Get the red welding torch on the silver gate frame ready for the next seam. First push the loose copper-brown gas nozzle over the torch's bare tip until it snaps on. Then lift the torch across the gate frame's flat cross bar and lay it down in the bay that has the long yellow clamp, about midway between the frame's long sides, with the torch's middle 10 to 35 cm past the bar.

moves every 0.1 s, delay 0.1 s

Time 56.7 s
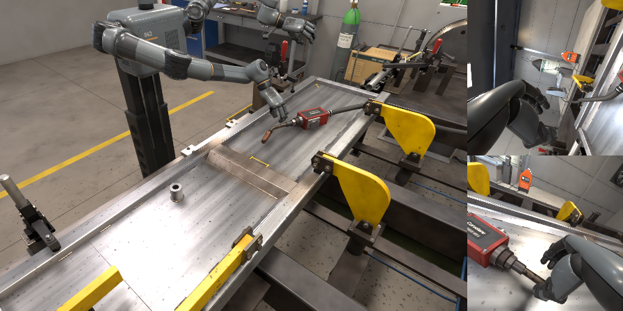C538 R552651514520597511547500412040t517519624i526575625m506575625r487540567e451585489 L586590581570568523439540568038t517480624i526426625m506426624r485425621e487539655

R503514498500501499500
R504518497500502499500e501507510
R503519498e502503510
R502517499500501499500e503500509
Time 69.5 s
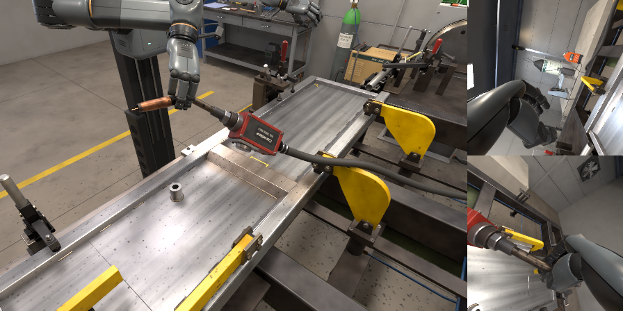C538 R470579395472596494524501403000t514545621i524552623m506554623r486543557e385534442 L588571581569568523438540568038t517480624i526426625m506426624r485425621e487520655

R479532492499503499500e489510498
R480534491498503499500e488509499
R480535492498503499500e489510499
R479535492499504499500e490511499
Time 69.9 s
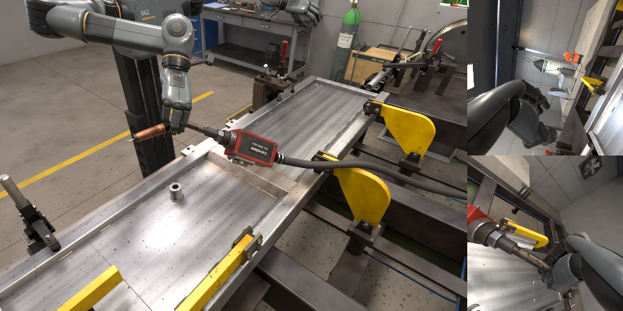C538 R465594392474596494524501403000t513545620i524551623m506555624r486543557e381539441 L587571580569568523438540568038t517480624i526426625m506426624r485425621e487520655

R479535492499504499500e492511499
R480535492e494512499
R479535492499504499500e495513499
R478535492e494511500
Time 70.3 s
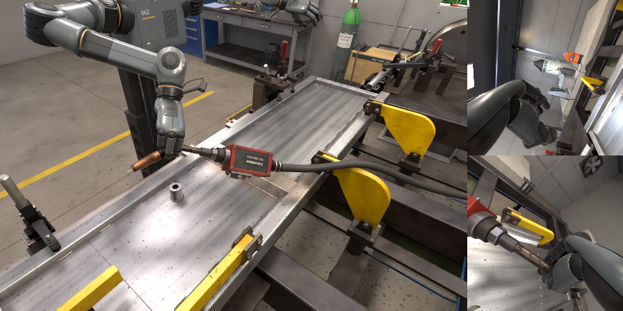C538 R460613389476597494524500403000t512546620i524550622m506556624r486543557e378544441 L587571581569568523438540568038t517480624i526426625m506426624r485425621e487520655

R477533493499504499500e494510500
R475531494500504499500e493510500
R473531494500504499500e493511500
R471531494499504499500e492507501
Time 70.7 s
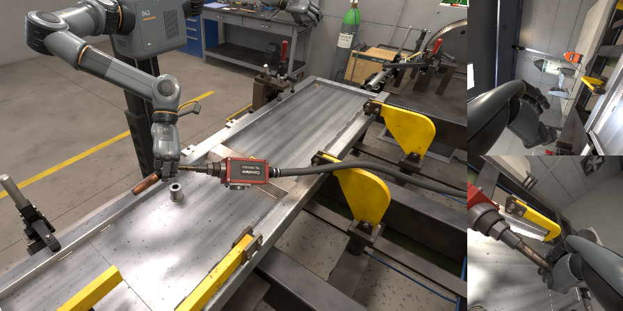C538 R456628388479598495525500403000t512547619i524549622m506558625r486543557e376549441 L588571581569568523438540568038t517480624i526426625m506426624r485425621e487520655

R469530494499504499500
R469529494500504499500t509526486i499489495m500479489
R469528495500504498500
R471527496
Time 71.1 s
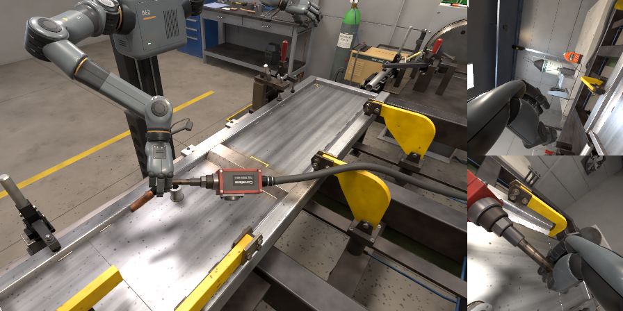C538 R451641387482598495525500403000t512547619i524550622m506558625r486543557e373553441 L588571581569568523438540568038t517480624i526426625m506426624r485425621e487520655

R472525495500505499500
R474522496
R475520496500504500500
R476518495500504500500
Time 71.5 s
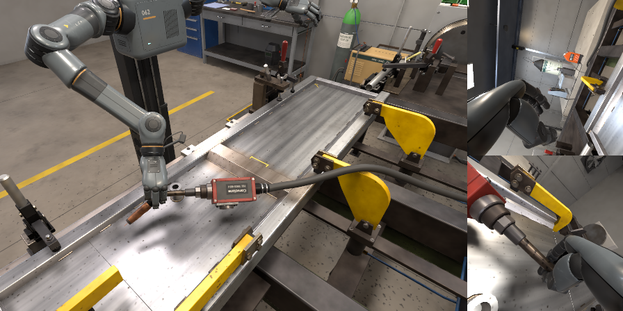C538 R447651387485599496525499403000t513547620i524550622m506558625r486543557e372557442 L588571581569568523438540568038t517480624i526426625m506426624r485425621e487520655

R477517495500505500500
R477516496500505500500
R478516496500504500500e498504501
R477514495500504500500e497503501
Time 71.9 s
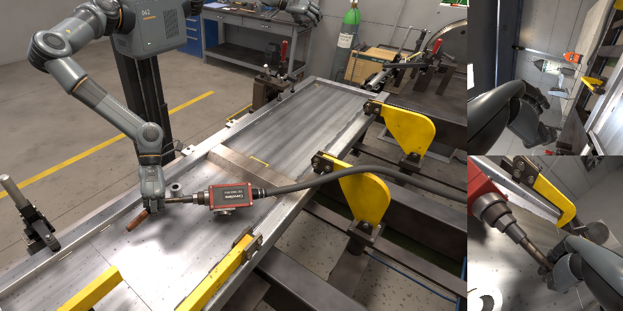C538 R445659387487599496525499403000t513547620i524549622m506558625r486543557e373561442 L588571581569568523438540568038t517480624i526426625m506426624r485425621e487520655

R478510495e497503501
R478506496e496501501
Re495499501
hold
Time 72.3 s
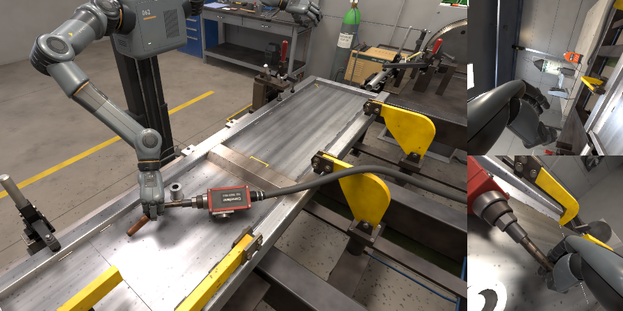C538 R444663387488599496525499403000t513547620i524549622m506558625r486543557e373562442 L588571581569568523438540568038t517480624i526426625m506426624r485425621e487520655

hold
hold
R482500496
R483500496499505501500
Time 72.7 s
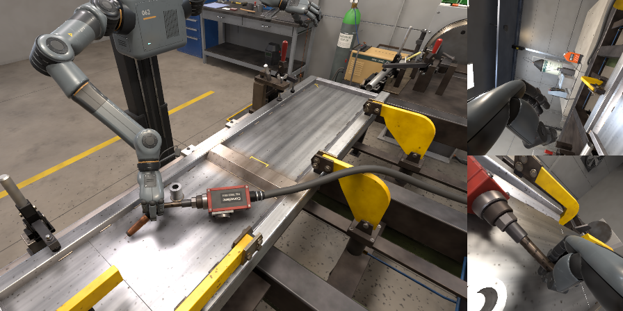C538 R443663387488599496525499403000t513547620i524549622m506558625r486543557e373562442 L588571581569568523438540568038t517480624i526426625m506426624r485425621e487520655

R485500497498505502500
R487500498496505502500
R490501499495504503500
R494501500494504504500
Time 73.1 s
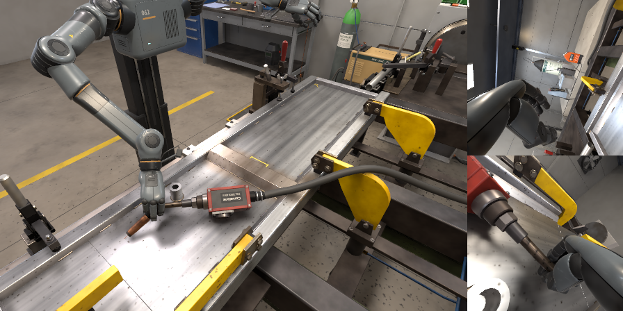C538 R444664387486599491524494403000t512547620i524549622m506558625r486543557e374564442 L587571581569568523439540568038t517480624i526426625m506426624r485425621e487520655

R497501501493504504500
R499500502493504503500
R501499502494504503500
R503498502495503502500
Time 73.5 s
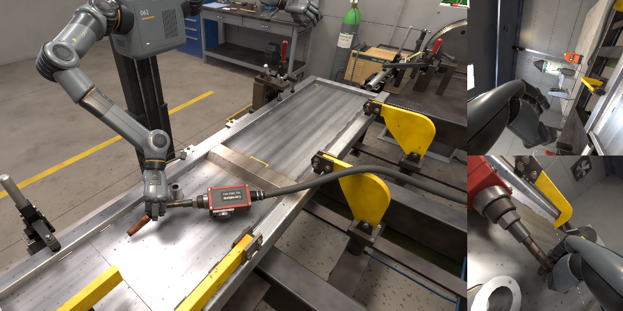C538 R444665387482597481523486404000t512546620i524548622m506558625r486543557e377567443 L586570580570568523439540568038t517480624i526426625m506426624r485425621e487520655

R502498502497503502500
R502498502
R501496501499502501500
hold
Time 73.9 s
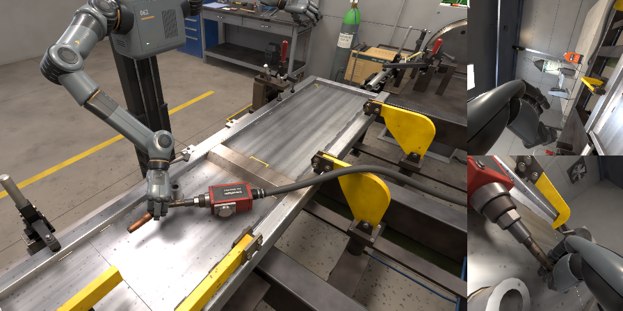C538 R446665387480596478522483404000t512547619i524547621m506556624r486543556e379569443 L586570581570568523438540568038t517480624i526426625m506426624r485425621e487520655

hold
R498497501
R497504500t508521490i500494496m500486493
Rt503507497i500498499m500495498
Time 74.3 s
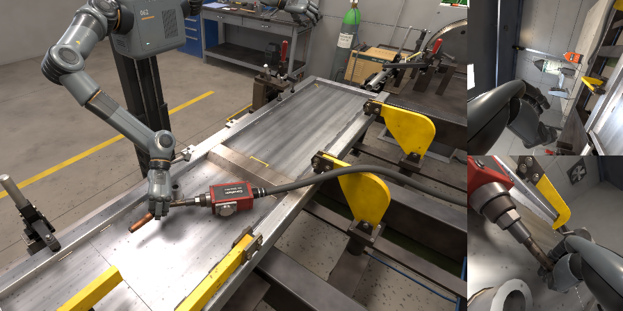C538 R446666387480596478523483404000t512547620i524547621m506556625r486543556e379570443 L586570581570568523438540568038t517480624i526426625m506426624r485425621e487520655

Rt500499500i500501500m500501500
Rt500499500i500501500
Rt500499500i500502500m500501500
Rt501500499i500502500m500500499 L498499501
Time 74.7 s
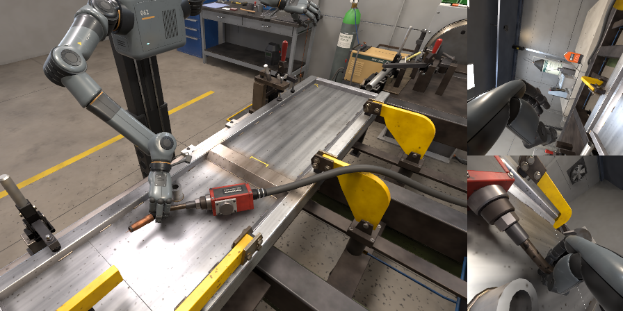C538 R446667387480596478522483404000t511542621i524549622m506561626r486543556e380570443 L587570581570568523438540568038t517480624i526426625m506426624r485425621e487520655

Rt502496500i501508501m500503499r500499502
Rt504485502i501515502m500508498r500499505
Rt504476502i502521503m500514498r500499505
Rt505474502i502519502m500516497r500499505
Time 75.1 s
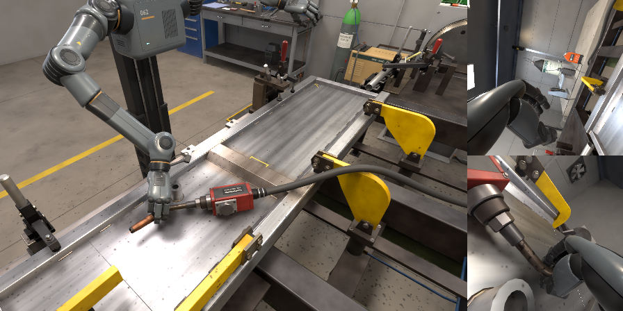C538 R446666387480596478521483404030t514525623i525567624m506575625r487542561e379570443 L586570581570568523439540568038t517480624i526426625m506426624r485425621e487520655

Rt503484501i501513501m500511497r500499505
Rt503491500m500507498r500499504
Rt502495500m500502499r500499503 L500500500
R500503501m500499501
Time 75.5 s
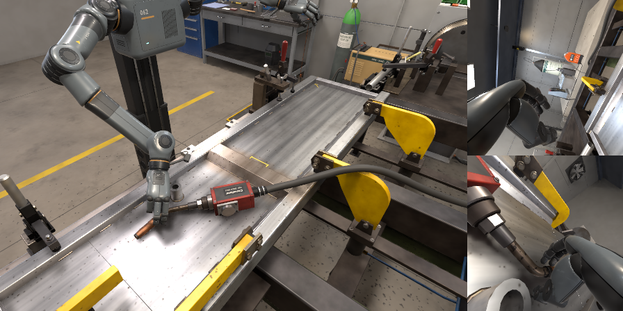C538 R445665387480596478521482404049t517515623i526576625m506584622r487541566e379569443 L586570581570568523439540568038t517480624i526426625m506426624r485425621e487520655

Rt502497501m500495502
Rm500494502
Rt502499501m500494501
Rt502500501m500494501
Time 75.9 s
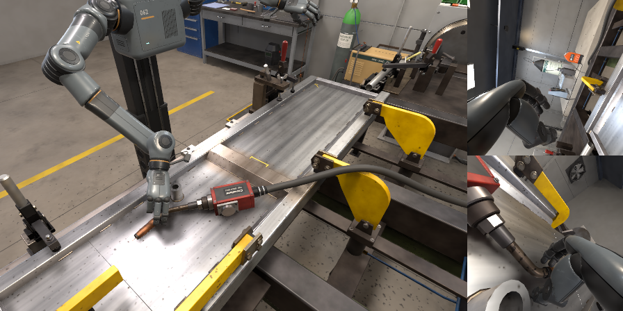C538 R445665387480596478521482404048t517513623i526577625m506580625r487540566e379569443 L586570581570568523439540568038t517480624i526426625m506426624r485425621e487520655

R499503501
R500502501t502501501m500495500
Rm500495499 L500499499
R499502501t501502500
R499502500t501503499
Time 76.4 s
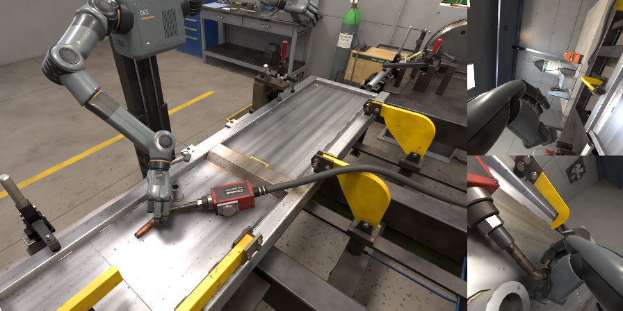C538 R446665387480596478521483404046t518514624i526577625m506577625r487540566e379569443 L586570581570568523439540568038t517480624i526426625m506426624r485425621e487520655

R499501500t500503499
hold
R499500500t499501500
R499499500t499500500 L499500501
hold
Rm500498499
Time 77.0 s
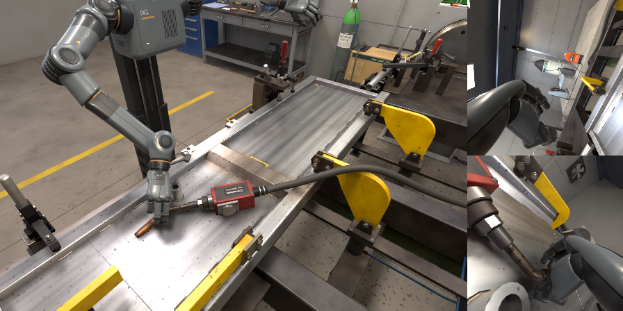C538 R446665387480596478521483404043t517517624i526577625m506576625r487540566e379569443 L586570581570568523439540568038t517480624i526426625m506426624r485425621e487520655

R499500500m500499499
hold
Rt500497500i500503500m500502500
Rt500493500i501507500m500507500
Rm500509500
hold
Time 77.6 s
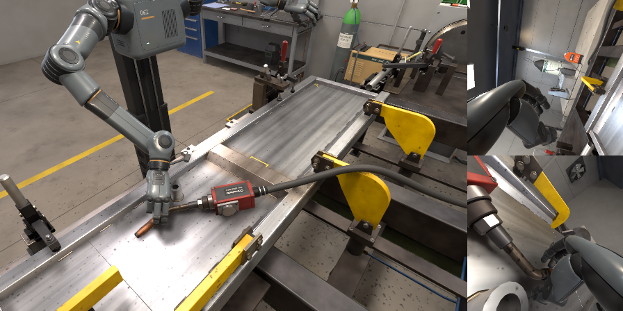C538 R445665387480596479521483404055t517511624i527583625m506583624r487540566e379569443 L586570581570568523439540568038t517480624i526426625m506426624r485425621e487520655

Rm500502500 L500500500
Ri500501500
hold
hold
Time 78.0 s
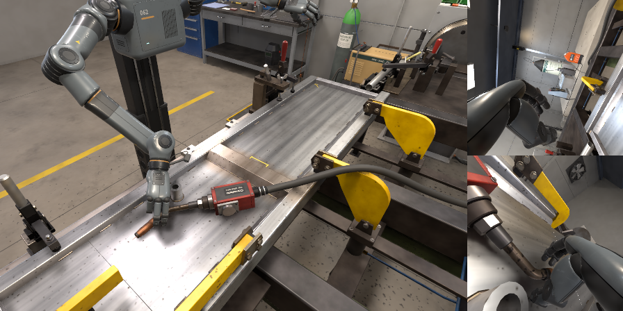C538 R445665387480596479521483404057t517510623i527584625m506584624r487540566e379569443 L586570581570568523439540568038t517480624i526426625m506426624r485425621e487520655

R500499500
R500496500e500494499
R499491499
R500484499
R501479499
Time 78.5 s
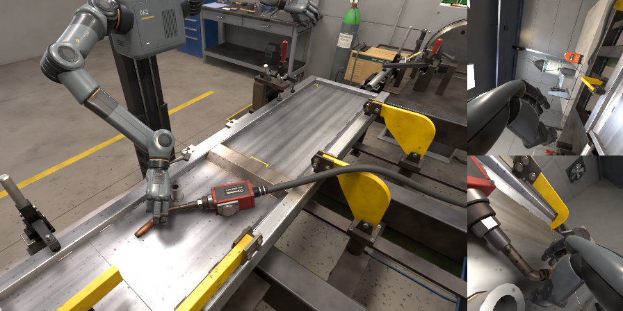C538 R445662386480596479521483404057t517510623i527584625m506584624r487540566e378566442 L586570581570568523439540568038t517480624i526426625m506426624r485425621e487520655

R500475499
R500473499501500499500
R500468500502500496500
R501462501503500493500e482475500
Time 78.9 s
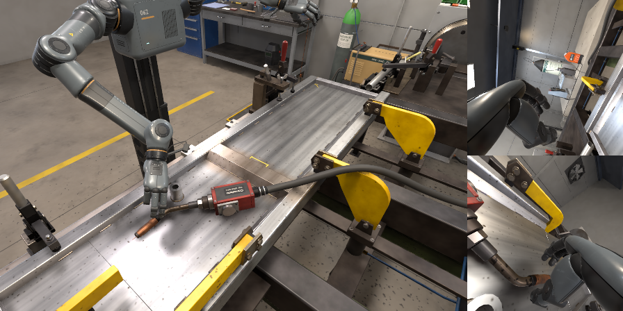C538 R446651386481596479521483404057t517510623i527584625m506584624r487540566e373560442 L586570581570568523439540568038t517480624i526426625m506426624r485425621e487520655

R500459502505499491500e478472502
R501455503507499488500e474470505
R501453504507499487500
R502454504507499487500
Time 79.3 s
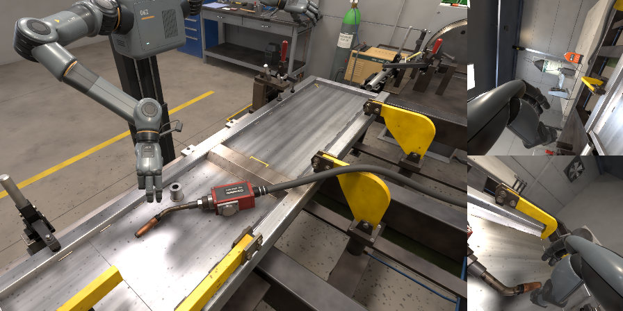C538 R447633387497599486520487403057t517510623i527584625m506584624r487540566e363547444 L586570581570568523439540568038t517480624i526426625m506426624r485425621e487520655

R501461504506499489500
R501468502505499491500
R501477501504499494500
R501487501502499496500
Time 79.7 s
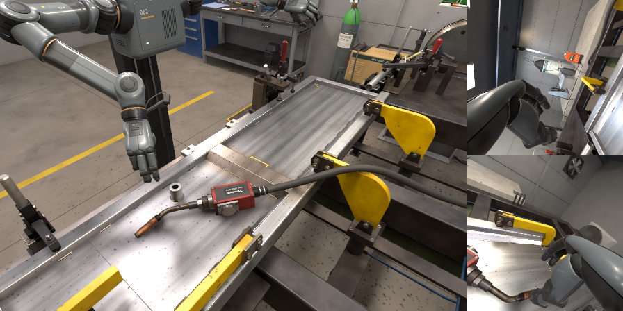C538 R448616389513599495520492402057t517510623i527584625m506584624r487540566e356540447 L586570581570568523439540568038t517480624i526426625m506426624r485425621e487520655

R501494500
R500498500
hold
hold
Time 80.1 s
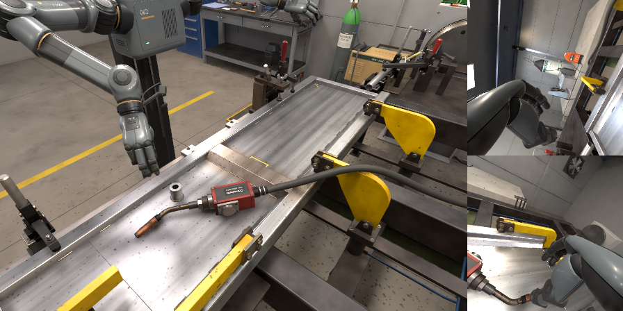C538 R448615389515599495520493402057t517510623i527584625m506584624r487540566e355540447 L586570581570568523439540568038t517480624i526426625m506426624r485425621e487520655

hold
hold
hold
hold
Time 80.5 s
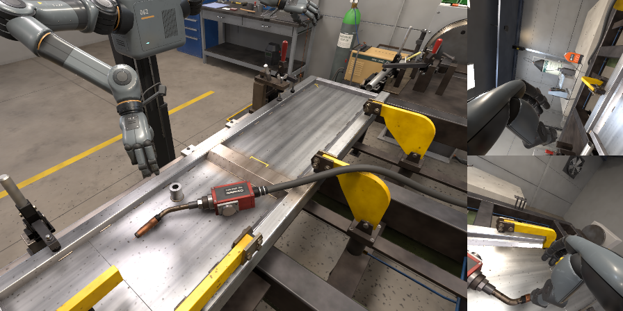C538 R448615389515599495520492402057t517510623i527584625m506584624r487540566e355540447 L586570581570568523439540568038t517480624i526426625m506426624r485425621e487520655

hold
hold
hold
hold
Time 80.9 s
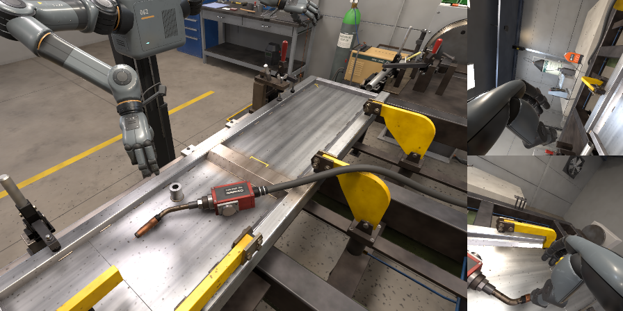C538 R448615389515599495520492402057t517510623i527584625m506584624r487540566e355540447 L586570581570568523439540568038t517480624i526426625m506426624r485425621e487520655

done
